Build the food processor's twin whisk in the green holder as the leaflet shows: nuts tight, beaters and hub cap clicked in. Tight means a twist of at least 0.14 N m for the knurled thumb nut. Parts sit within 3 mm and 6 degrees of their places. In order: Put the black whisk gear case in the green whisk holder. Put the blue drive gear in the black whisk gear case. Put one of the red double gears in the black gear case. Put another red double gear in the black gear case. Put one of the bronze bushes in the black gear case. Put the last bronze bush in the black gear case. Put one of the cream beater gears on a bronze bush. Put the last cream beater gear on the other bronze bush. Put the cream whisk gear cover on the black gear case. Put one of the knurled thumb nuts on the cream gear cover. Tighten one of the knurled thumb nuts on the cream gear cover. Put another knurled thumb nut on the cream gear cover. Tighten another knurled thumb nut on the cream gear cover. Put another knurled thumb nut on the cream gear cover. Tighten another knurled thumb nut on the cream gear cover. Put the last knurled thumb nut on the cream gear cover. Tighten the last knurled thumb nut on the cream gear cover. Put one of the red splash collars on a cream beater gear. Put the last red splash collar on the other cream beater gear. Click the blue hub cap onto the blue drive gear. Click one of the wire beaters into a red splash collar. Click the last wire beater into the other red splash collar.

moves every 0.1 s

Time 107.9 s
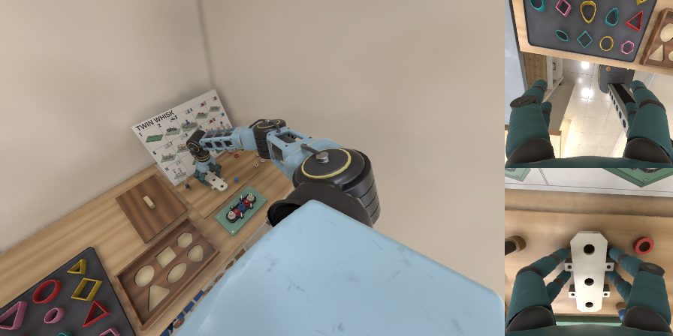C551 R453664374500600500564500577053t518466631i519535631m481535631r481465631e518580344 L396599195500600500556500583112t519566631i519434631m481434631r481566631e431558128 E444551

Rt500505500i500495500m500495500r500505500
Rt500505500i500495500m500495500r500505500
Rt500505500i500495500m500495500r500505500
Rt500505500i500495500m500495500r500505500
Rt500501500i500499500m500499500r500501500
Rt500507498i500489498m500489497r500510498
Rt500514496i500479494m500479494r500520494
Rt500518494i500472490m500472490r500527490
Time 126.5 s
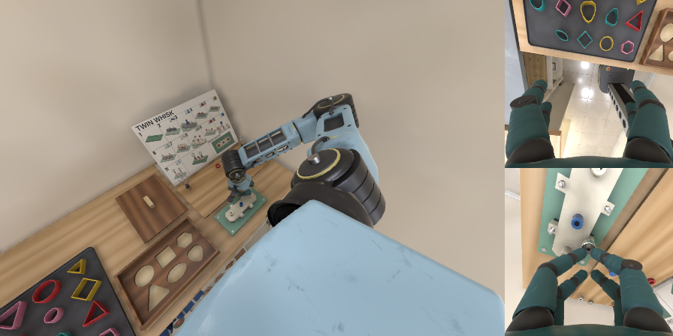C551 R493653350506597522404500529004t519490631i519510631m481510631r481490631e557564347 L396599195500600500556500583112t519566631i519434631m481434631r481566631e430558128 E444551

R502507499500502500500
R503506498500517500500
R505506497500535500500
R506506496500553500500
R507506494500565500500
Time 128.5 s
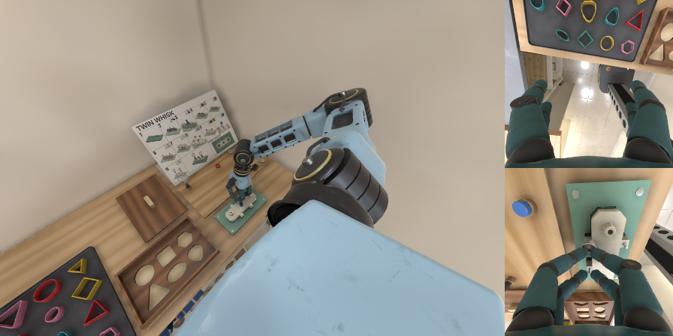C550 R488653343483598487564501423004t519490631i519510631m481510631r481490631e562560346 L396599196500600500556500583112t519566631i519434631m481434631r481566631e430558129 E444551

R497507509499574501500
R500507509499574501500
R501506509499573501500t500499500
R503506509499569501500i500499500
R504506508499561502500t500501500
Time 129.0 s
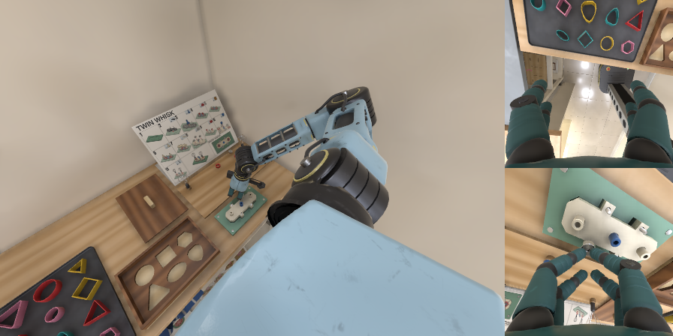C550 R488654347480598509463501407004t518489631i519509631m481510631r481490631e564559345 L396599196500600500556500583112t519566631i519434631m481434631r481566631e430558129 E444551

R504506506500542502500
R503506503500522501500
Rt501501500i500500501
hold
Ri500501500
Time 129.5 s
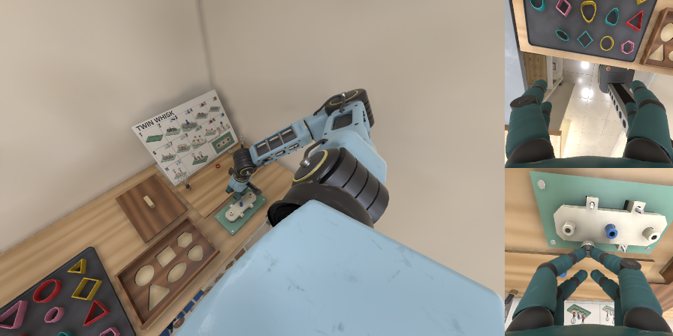C550 R488654348483598514439501421004t518489631i519509631m481510631r481490631e563560346 L396599196500600500556500583112t519566631i519434631m481434631r481566631e430558129 E444551

hold
R502505500t501502500
R502502500
R502498500500498501500
R500496497500481501500i500500501
R499496495500462500500
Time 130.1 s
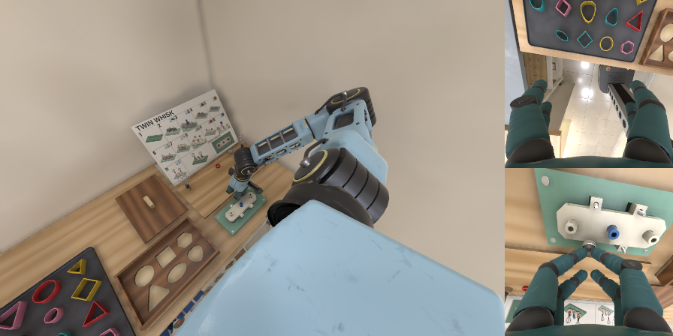C551 R488653347481597512449500414004t519491631i519511631m481510631r481490631e564559345 L396599195500600500556500583112t519566631i519434631m481434631r481566631e430558128 E444551

R499497492500444500500
R500498491500434500500t499499500
R501499492499430500500
R502499492499428500500i500500499
R504500492499428500500
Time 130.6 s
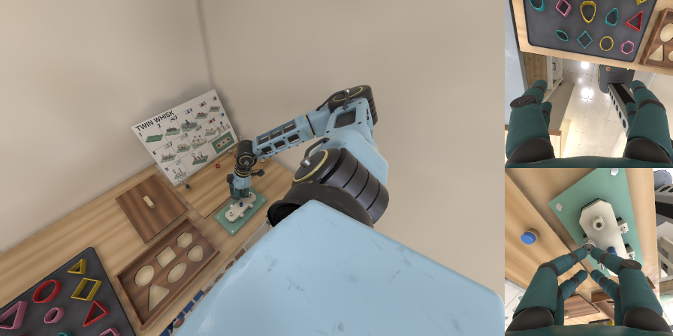C551 R488652344480598492534500406004t518490631i519510632m481510631r481490631e564558345 L396599195500600500556500583112t519566631i519434631m481434631r481566631e430558129 E444551

R506500492500427501500
R508500493500427501500
R509499495500427500500e488510504
R509499498500428500500
R509499500500428499500
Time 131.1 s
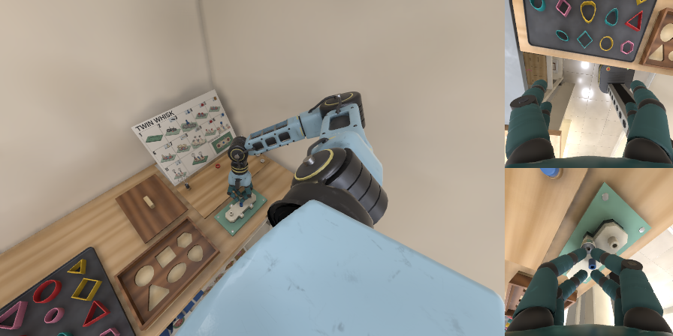C551 R492652341499598478600500498004t518490631i519510631m481510631r481490631e560562346 L396599195500600500556500583112t519566631i519434631m481434631r481566631e430558128 E444551

R509500501499428499500
R509500503500428499500
R508500504500428500500
R507500506500428500500
R505500507500428500500
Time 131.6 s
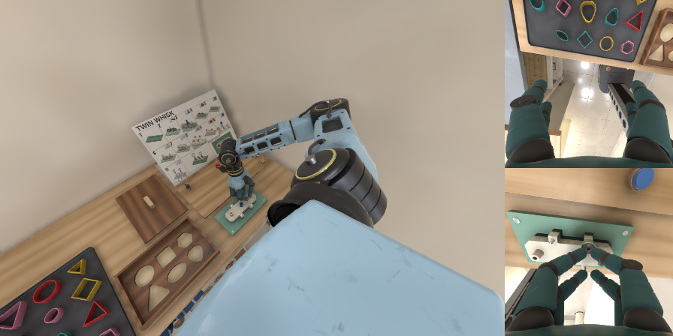C551 R496653344520598489548500588004t518490631i519510631m481510631r481490631e555567347 L396599195500600500556500583112t519566631i519434631m481434631r481566631e430558128 E444551

R503499508500428499500
R501499508500428499500
R500500508500428499500
R498500508500428500500
R496500507500429500500
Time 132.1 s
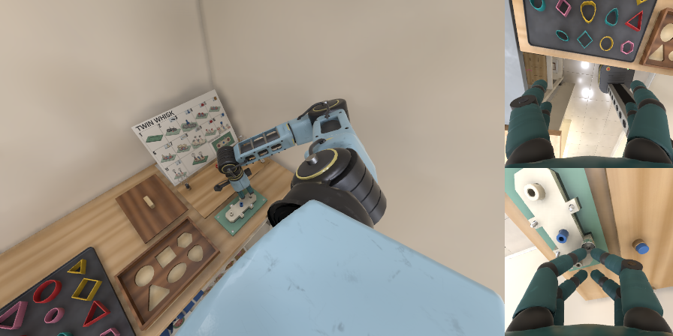C551 R496653348519597513445500583004t518490631i519510631m481510631r481490631e554567347 L396599195500600500556500583112t519566631i519434631m481434631r481566631e430558128 E444551

R495501505500433500500
R495503504500441499500
R497506502500460499500
R499507501500482500500
R502506499500511500500
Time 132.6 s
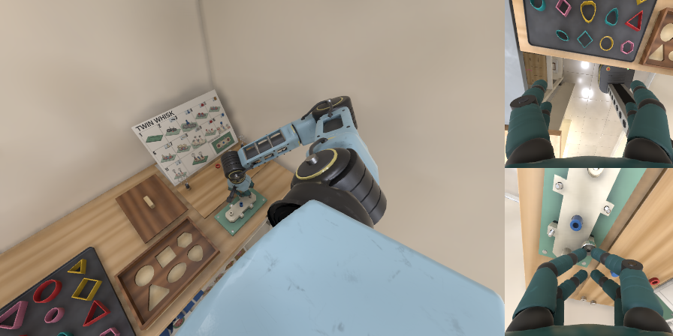C551 R493654350508597522406500533005t518490631i519511631m481510631r481490631e556566347 L396599196500600500556500583112t519566631i519434631m481434631r481566631e430558129 E444551

R505506498500534500500e492505502
R506506496500553500500t501500500
R507506495500565500500i500499501
R506506493500571500500
R505505492501574500500i500499501
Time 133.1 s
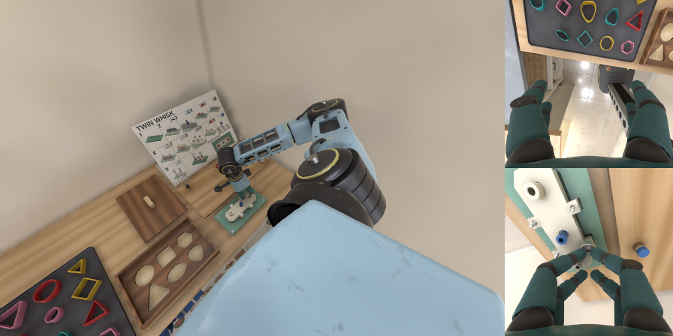C550 R495654348520598509461500592005t518489631i519510631m481510631r481490631e553567348 L396599196500600500556500583112t519566631i519434631m481434631r481566631e430558129 E444551

R503506490501574500500
R501506490500574499500
R499506491500574499500t502501501i500499501
R497506492499575499500
R495506493499575499500
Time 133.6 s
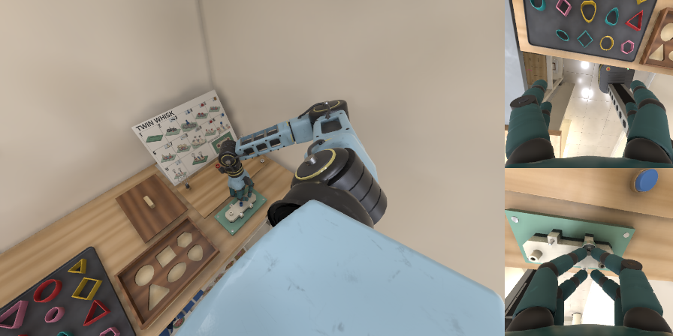C550 R495654344516598486564500577004t519490631i519511631m481510631r481490631e554568348 L396599196500600500556500583112t519566631i519434631m481434631r481566631e430558129 E444551

R494506495499574500500
R493506497499574500500
R493506498499574500500i500498500
R492506500499575500500
R492506502498575500500i500498500
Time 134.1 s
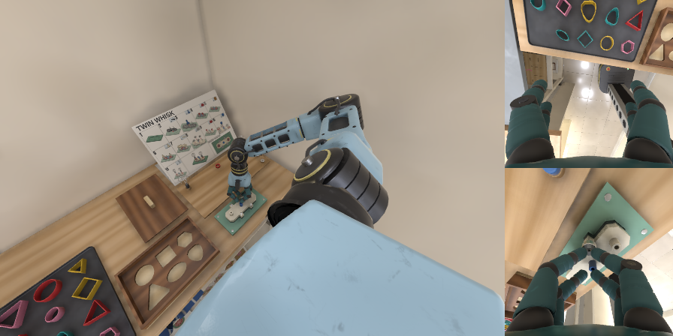C550 R491654342495598480597501478004t519490631i519511631m481510631r481490631e560564347 L396599196500600500556500583112t519566631i519434631m481434631r481566631e430558129 E444551

R493506505498574500500
R494506506498574500500t500500499
R496507508499574501500
R498506509499574501500i500498500
R499506510499574501500t500501500
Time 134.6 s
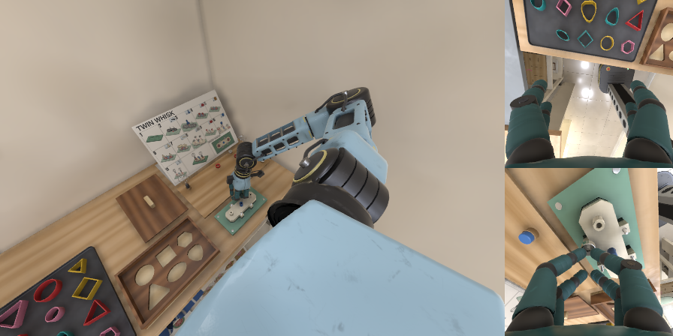C550 R488654345479598496525501403004t519489631i519510631m481510631r481490631e564559346 L396599196500600500556500583112t519566631i519434631m481434631r481566631e430558130 E444551

R501506510499574501500
R503506509499570502500
R504506508500562502500t500502500
R504506505500542502500
R503506503500522501500
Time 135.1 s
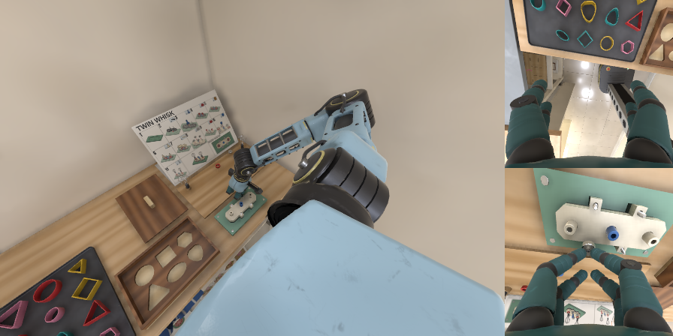C550 R488654348482597514442501418004t518489631i519510631m481510631r481490631e563560345 L396599196500600500556500583112t519566631i519434631m481434631r481566631e430558129 E444551

hold
Rt501502500
Rt501503500
R501505501
R501502501
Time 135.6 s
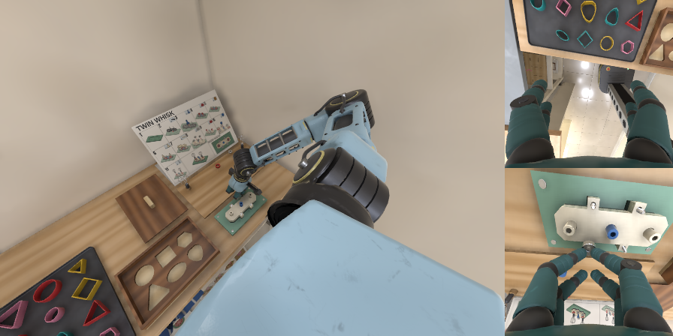C550 R488654349483597514440501420004t519490632i519510631m481510631r481490631e563561345 L396599196500600500556500583112t519566631i519434631m481434631r481566631e430558129 E444551

R501498500499498500500
R500497498499482500500
R499497495500463500500t500502499
R499497493500445501500
R500498491500435501500t500500499
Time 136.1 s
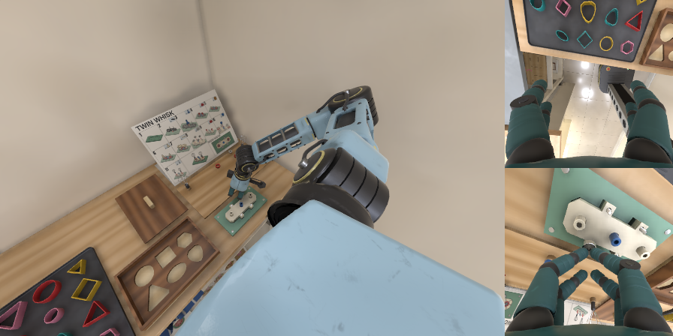C551 R488653346478598504482500402001t519492631i519509632m481510631r481490631e564558344 L396599195500600500556500583112t519566631i519434631m481434631r481566631e430558128 E444551

R501499491500431500500t500499500i500500499
R502499491500429500500t500498500
R504500492499429500500i500501500
R506500493499428500500
R507500493499428500500e489510504
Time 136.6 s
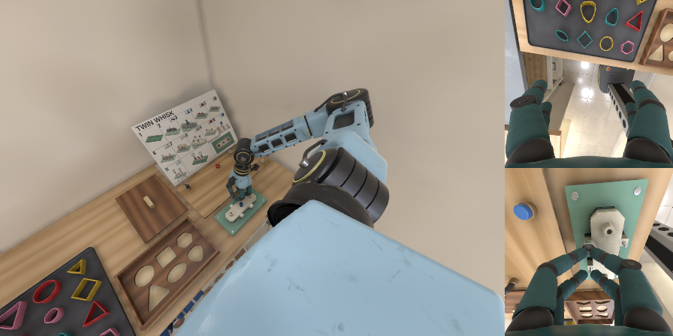C551 R489653342486598483577500436003t519490631i519509631m481510631r481490631e563560345 L396599195500600500556500583112t519566631i519434631m481434631r481566631e430558128 E444551

R509499495500428500500
R509499497500428500500
R510499499500428500500
R509500500500428500500
R508500503500429500500
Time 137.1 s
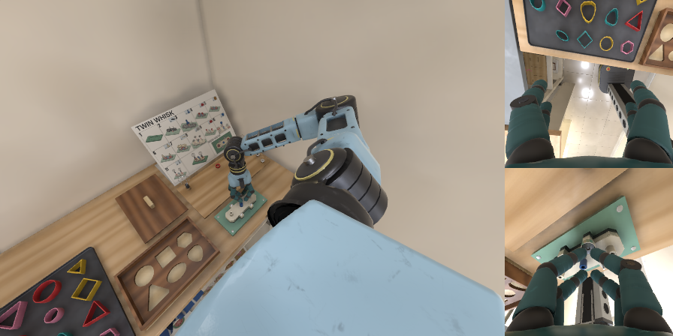C551 R493652342508598480592500538003t519490631i519510631m481510631r481490631e558564346 L396599195500600500556500583112t519566631i519434631m481434631r481566631e430558128 E444551

R508500504500429499500
R507499506500429499500
R505499507500428499500
R504499508500429500500
R502500508500429500500
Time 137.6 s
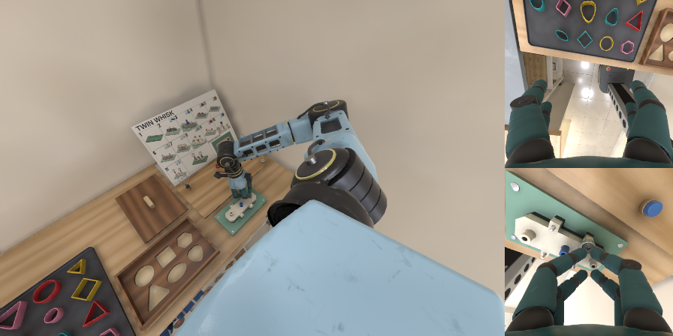C551 R496652345522598498510500599003t519490631i519510631m481510631r481490631e554568347 L396599195500600500556500583112t519566631i519434631m481434631r481566631e430558128 E444551

R500500508500429500500
R498500508500429499500
R497500507500429499500
R495501505500433499500
R495503504500441500500
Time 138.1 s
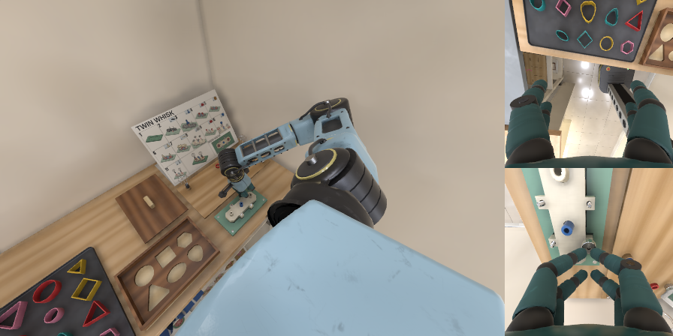C551 R494653349513597518419500558003t519490631i519510631m481510631r481490631e556567347 L396599195500600500556500583112t519566631i519434631m481434631r481566631e430558128 E444551

R497506502500461500500
R499508500500483500500
R502506499500511500500
R505506497500533500500e492505502
R506505495500552500500
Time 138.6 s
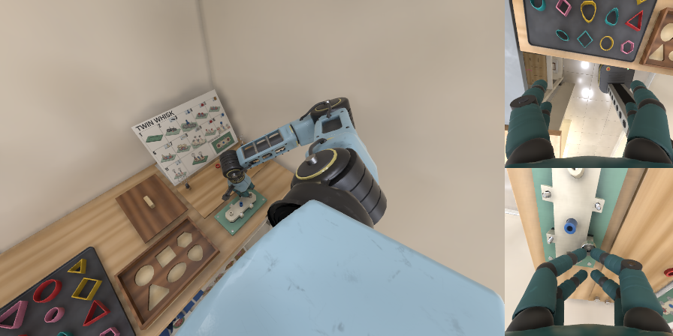C550 R494654350512597519418500557004t518490631i519510631m481510631r481490631e555566347 L396599196500600500556500583112t519566631i519434631m481434631r481566631e430558129 E444551

R507505494500564500500t500500501
R506505492500571500500
R504505491500573500500i500501501
R502505491500574499500
R500505491500574499500t501500501
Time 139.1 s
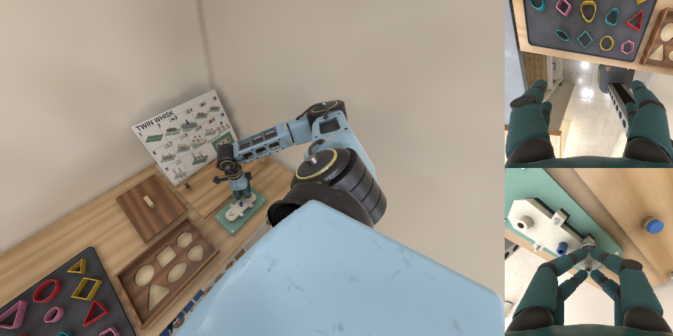C550 R496654346522598498507500600004t518490631i519510631m481510631r481490631e553568348 L396599196500600500556500583112t519566631i519434631m481434631r481566631e430558129 E444551

R498506491500574499500
R497506492500574500500
R495506494500574500500
R494506495499573500500i500499501
R493506497499573499500t501498501
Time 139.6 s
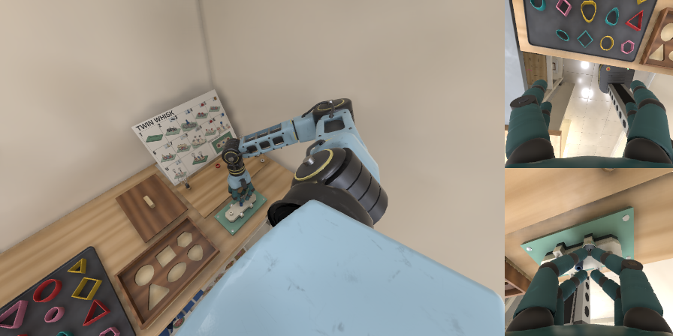C550 R493654342508598481592500540004t518491631i519511631m481510631r481490631e556567347 L396599196500600500556500583112t519566631i519434631m481434631r481566631e430558129 E444551

R493506499499573500500
R493506501498574500500i500499500
R493506502498574500500t501498500
R493506505498574500500
R494506506499574500500
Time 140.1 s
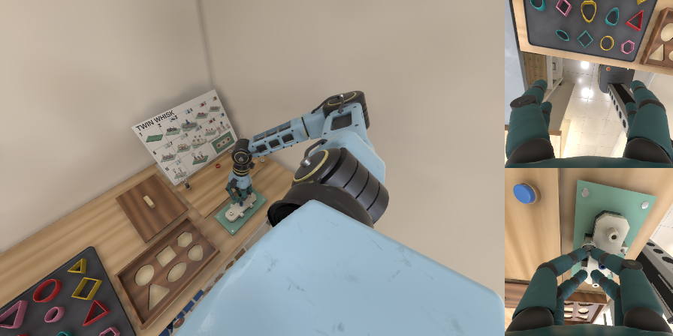C550 R489654343486598484578501437004t519490631i519510631m481510631r481490631e562562346 L396599196500600500556500583112t519566631i519434631m481434631r481566631e430558129 E444551

R496505508499574501500
R497505509499573501500
R500505509499573502500i500500501
R501505510499573501500
R503505509499569501500
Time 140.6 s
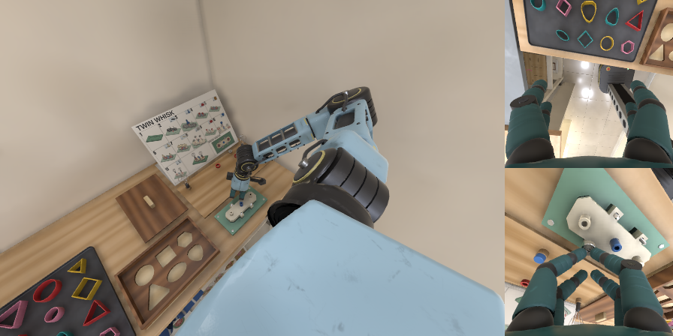C550 R488654347479598505481501402004t519489631i519509631m481510631r481490631e564559345 L396599196500600500556500583112t519566631i519434631m481434631r481566631e430558129 E444551

R504505508499561501500t500500501
R504505505500542501500
Ri500501502
R502506501500508501500
hold
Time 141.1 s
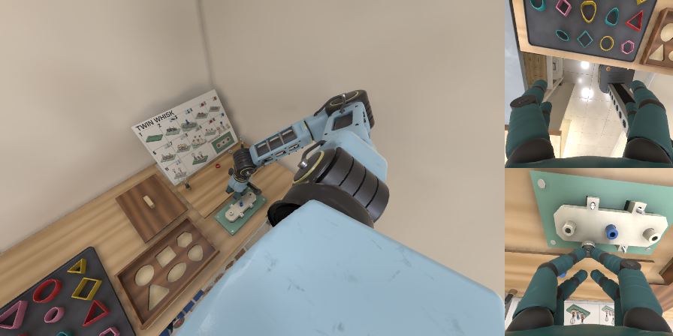C550 R488654348483597514440501420004t518489631i519509631m481510631r481490631e563561345 L396599196500600500556500583112t519566631i519434631m481434631r481566631e430558129 E444551

R502506501
R502505501
R502502501i500502501
R502498501500498500500t501501500
R501497499500482500500
R499496496500463500500
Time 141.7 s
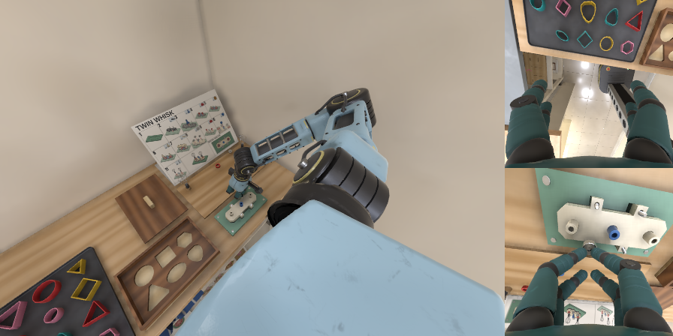C551 R488653348481598512450501414004t519490631i519511632m481510631r481490631e564560344 L396599195500600500556500583112t519566631i519434631m481434631r481566631e430558128 E444551

R499497493500446500500i500500499
R499498491499436500500t499500500
R501499491499431500500
R502500491499430500500
R504500492500429501500
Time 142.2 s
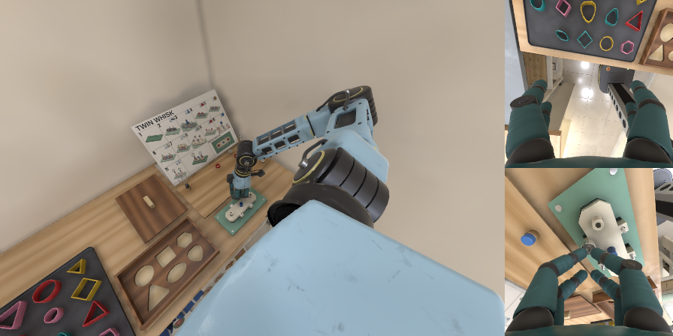C551 R488653344481598491542500409004t518490631i519510631m481510631r481490631e564558345 L396599195500600500556500583112t519566631i519434631m481434631r481566631e430558129 E444551

R505500493500429501500
R507499494500429501500e491509503
R509499495499429500500e487511504
R509499497500429500500
R509500498500429499500
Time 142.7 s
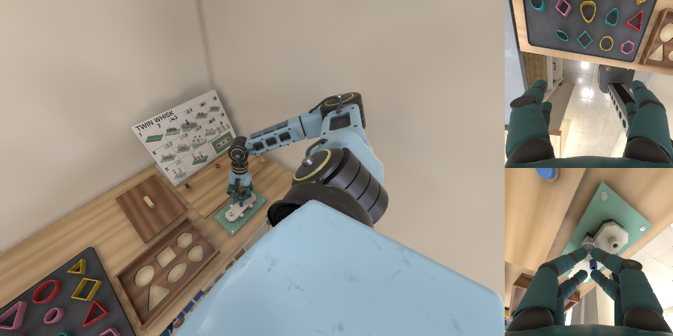C551 R492652342498597478600500493004t518490631i519510631m481510631r481490631e560562346 L396599195500600500556500583112t519566631i519434631m481434631r481566631e430558128 E444551

R509500500500429500500
R509500502500429500500
R508500504500429500500
R507500505500429499500
R505500507500430499500
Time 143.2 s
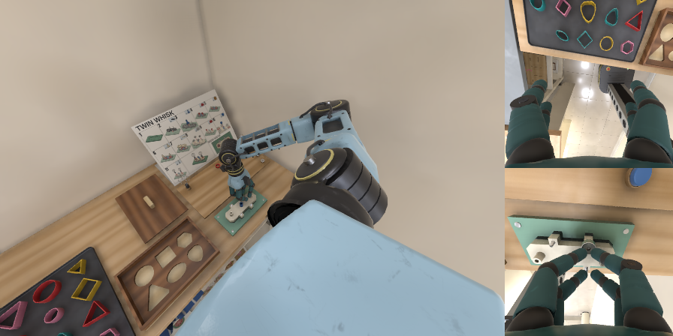C551 R495653343519597488553500585004t518490631i519510631m481510631r481490631e555567347 L396599195500600500556500583112t519566631i519434631m481434631r481566631e430558128 E444551

R504499508500430499500
R502499508500430500500
R501499508500429500500
R499500508500429500500
R497500507500430499500
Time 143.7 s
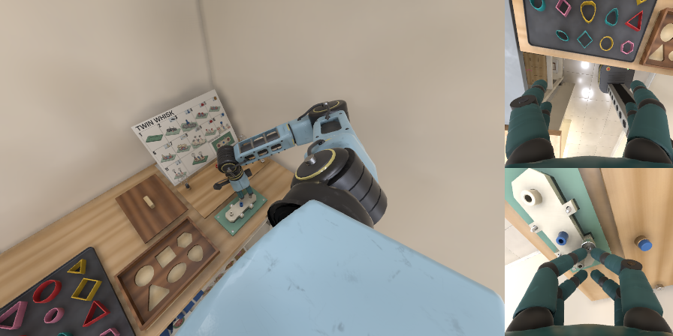C551 R496653348519597511452500588004t518490631i519510631m481510631r481490631e555568347 L396599195500600500556500583112t519566631i519434631m481434631r481566631e430558128 E444551

R495502506500435499500
R495504504500442500500
R497506502500461500500
R500507501500483500500
R502506499500511500500
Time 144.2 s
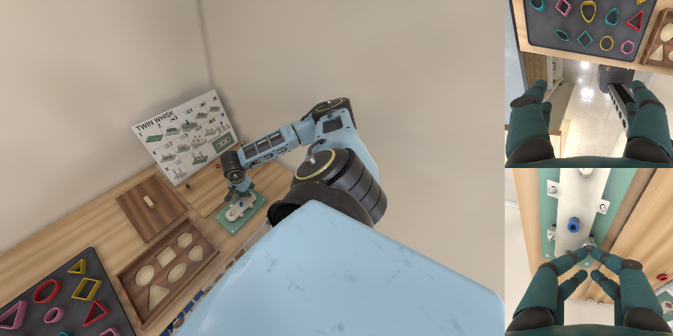C550 R493654350510597521410500543004t518491631i519510631m481510631r481490631e556567347 L396599196500600500556500583112t519566631i519434631m481434631r481566631e430558129 E444551

R505506497500533500500
R506506496500552500500t501499500e490507502
R506506494500564500500i500499500
R505506492500570500500
R504506491500572500500
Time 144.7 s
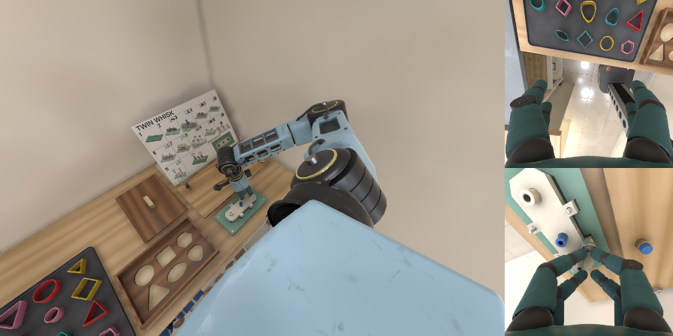C550 R495654348520598509459500591004t518490631i519510630m481510631r481490631e554568348 L396599196500600500556500583112t519566631i519434631m481434631r481566631e430558129 E444551

R502506491500573499500i500500501
R501506491500573499500
R499506491500573499500
R497506492500573499500
R495506493499573499500t502499501
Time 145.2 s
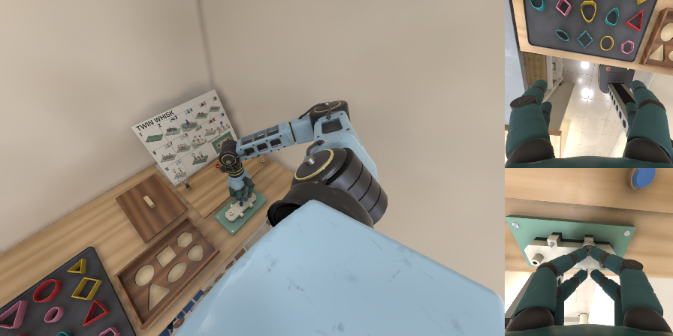C550 R495654343516598486569500573004t518490630i519510630m481510631r481490631e555568347 L396599196500600500556500583112t519566631i519434631m481434631r481566631e430558129 E444551

R494506495499573500500
R493506497499573500500i500499502
R493506498499573500500
R493506501498573500500
R492506502498572500500t500499501
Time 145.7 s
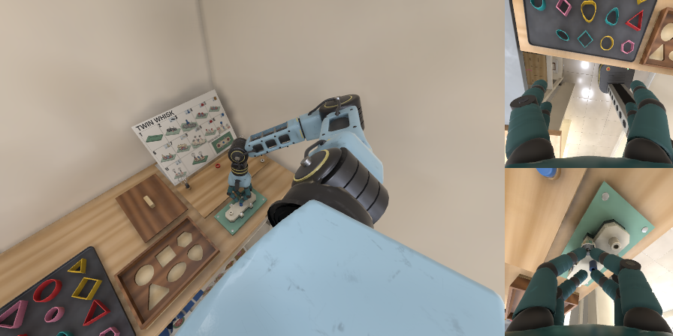C550 R490654342494598480596501474003t519489631i519509631m481510631r481490631e560564347 L396599196500600500556500583112t519566631i519434631m481434631r481566631e430558129 E444551

R493506505498572500500t500500501
R494506506498573501500i500501501
R496506508499573501500
R497507508499573501500
R499507509499573501500i500502501
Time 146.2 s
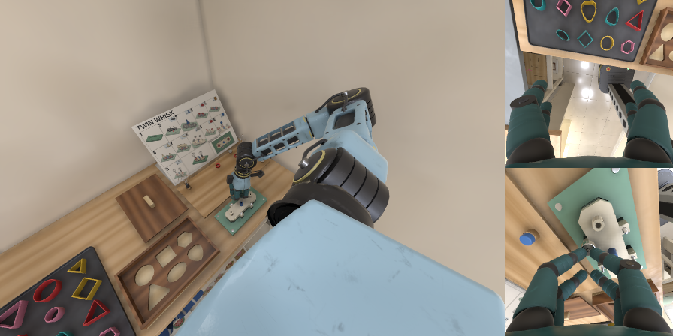C550 R488654345479598497523502403003t519489632i519509631m481510631r481490631e564559346 L396599196500600500556500583112t519566631i519434631m481434631r481566631e430558129 E444551

R501506509499572502500
R503506509499568502500
R504506507499561502500t500501500
R504506505499541501500i500502501
R503506503499522501500
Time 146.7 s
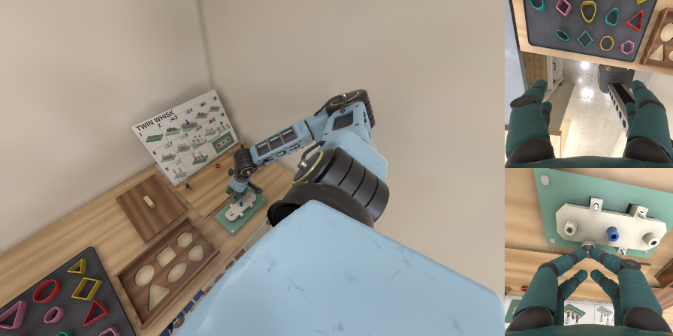C550 R488654348482597513443501418003t518490632i519509631m481510631r481490631e564561345 L396599196500600500556500583112t519566631i519434631m481434631r481566631e430558129 E444551

Ri500503501
Rt502500500
R501506500
R501505500t502500500
R501502500i500503501
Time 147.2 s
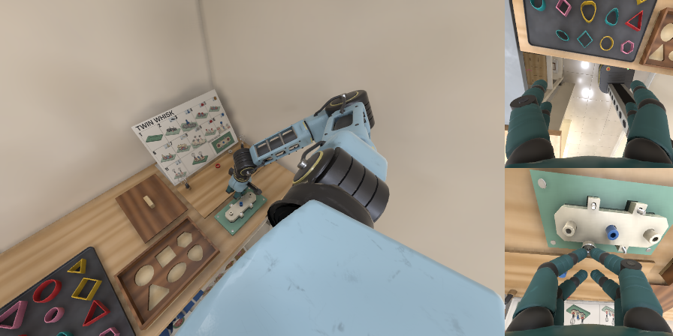C550 R488654348483598514440501420003t518490631i519510631m481510631r481490631e563561345 L396599196500600500556500583112t519566631i519434631m481434631r481566631e430558129 E444551

R501498499500499501500
R501496498500484501500
R500496495500466502500t501500500
R500497493500449502500t499500500i500499500
R500498492500440502500
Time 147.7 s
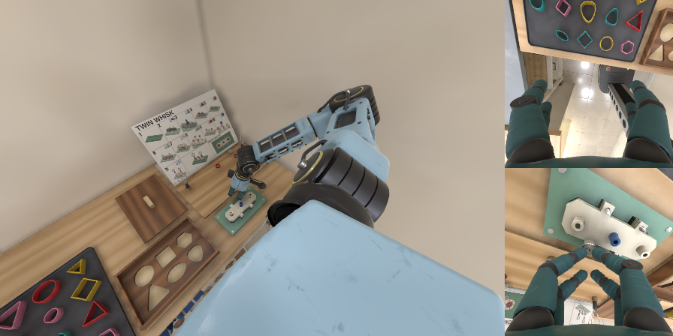C551 R488653346477597505478500402005t519490631i519512632m481510631r481490631e565558344 L396599195500600500556500583112t519566631i519434631m481434631r481566631e430558128 E444551

R501499492500436502500
R501499493500434502500
R503500493499434502500
R505499493498433502500
R506499494498434502500
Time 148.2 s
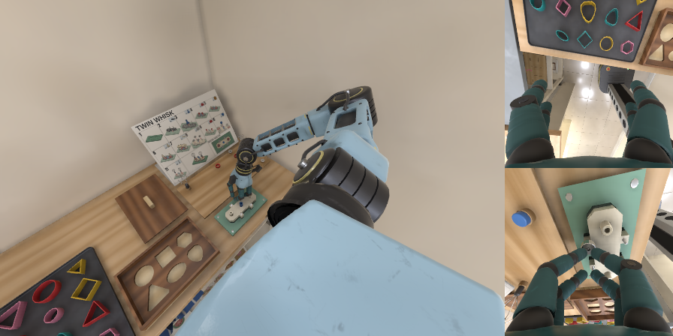C551 R489653343482597481569499428004t519490631i519511631m481510631r481490631e564559345 L396599195500600500556500583112t519566631i519434631m481434631r481566631e430558128 E444551

R507499495498433502500e487514504
R507500496498433501500
R507499498498434501500
R507501499497438500500
R507504500498446499500
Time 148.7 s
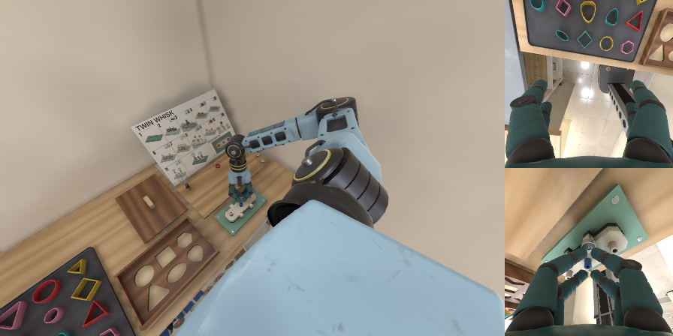C551 R492653342505595470599500517004t519490631i519511631m481510631r481490631e558565346 L396599195500600500556500583112t519566631i519434631m481434631r481566631e430558128 E444551

R505510500499463499500
R503514500500483500500
R501514499500503500500
R500513499499518500500i500499500
R499513499499531500500
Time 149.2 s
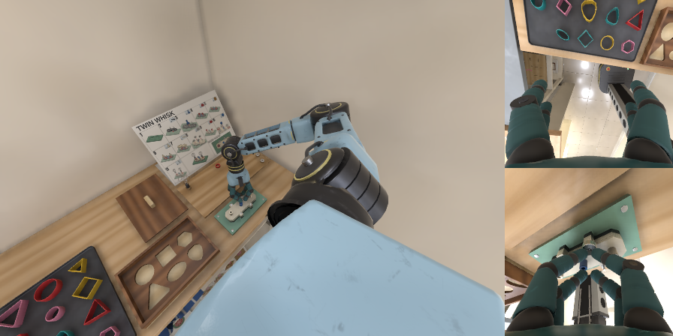C550 R492654343508596472596500527004t518491630i519511630m481510631r481490631e555569348 L396599196500600500556500583112t519566631i519434631m481434631r481566631e430558130 E444551

R498513500498540500500t501498501
R497512500498545500500i500498501
R497512500498547500500
R497512501498547500500t501501500i500499500m500496498r500504498
R497512502497547500500t501504498i500495498m500491496r500509496
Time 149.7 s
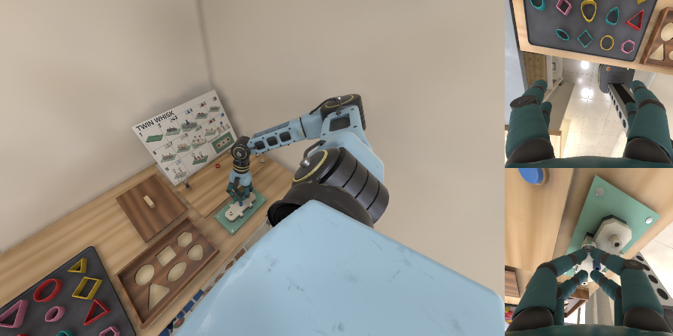C550 R490654343489596474593501463003t517490630i519510629m481508630r481492630e560564347 L396599196500600500556500583112t519566631i519434631m481434631r481566631e429558130 E444551

R497512502497547500500t502507497i500490496m500487494r500513494
R497511503497547501500t502510496i500486494m500486493r500514493
R498511503498545501500t502513495i500481492m500482490r500518490
R498511503498540501500t502515493i500479490m500480488r500520488
R499511502498527501500
